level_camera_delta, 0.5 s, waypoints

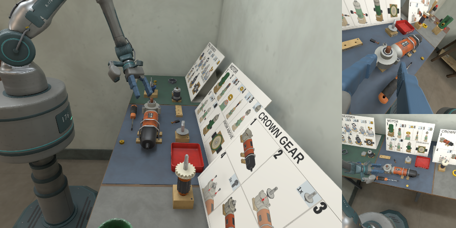R -134 401 903, 36 64 -68, -81 -15 -57, 53. Base. Camera 513, 2 48 88, 100 -4 0

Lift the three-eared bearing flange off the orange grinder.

R544482474508450506500 B500500500
